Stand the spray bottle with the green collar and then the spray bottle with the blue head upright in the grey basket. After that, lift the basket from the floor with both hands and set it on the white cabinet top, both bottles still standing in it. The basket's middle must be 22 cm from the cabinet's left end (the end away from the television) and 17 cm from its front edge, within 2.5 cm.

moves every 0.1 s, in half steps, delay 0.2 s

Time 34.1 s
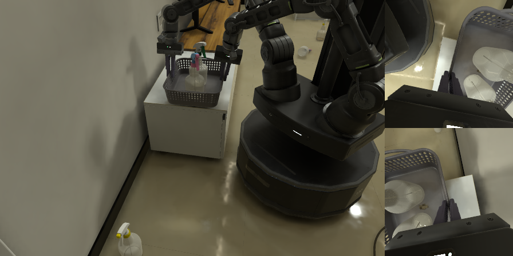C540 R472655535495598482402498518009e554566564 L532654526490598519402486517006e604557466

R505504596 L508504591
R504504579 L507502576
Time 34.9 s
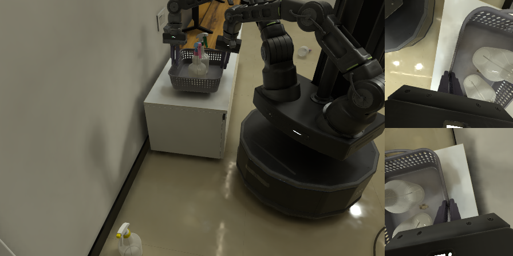C540 R475656565495598483402499519009e560569570 L535656556489598519403486518006e601574484

hold
R497510500 L500510497
R497522500 L500522497
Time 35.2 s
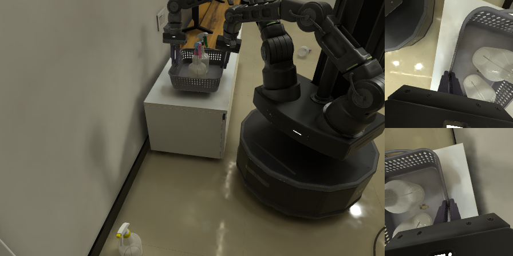C540 R475656565495598483402499519009e560569570 L535656556489598519403486518006e601574484

R496528498 L500528497
R496528498 L500526497
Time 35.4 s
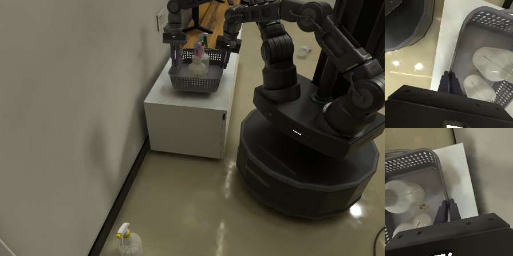C540 R475656565495598483402499519009e560569571 L535656556489598519403486518006e601575484

R497524500 L500522497
R497516500502500506540 L502520499500500500540
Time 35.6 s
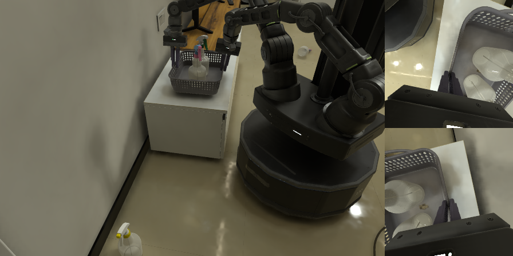C540 R474660565495598483402499519009e559571571 L535660556489598519403486518006e601575485

R497508500502500506540 L502512499500500500540
R497502500501500504540 L502502499502500499540
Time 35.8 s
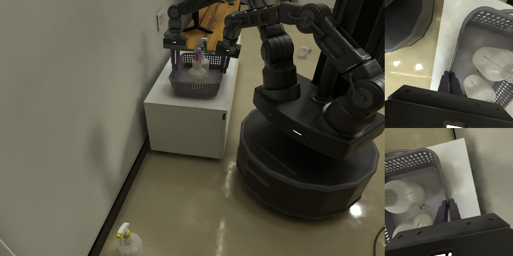C540 R475663565496598483402499519009e559572572 L535663556489598519403486518006e600576485

R497500500501500504540 L500500497500500497540
R500498500501500504540 L500500497500500500540
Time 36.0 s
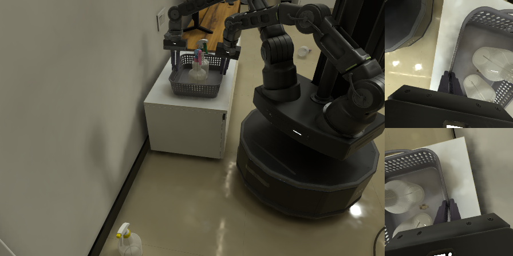C540 R474664565495598483402498519009e559572572 L535664556489597519403485518006e600576485

R502498499501500502538 L499500498500500500540
R502498499 L499500498500500500536
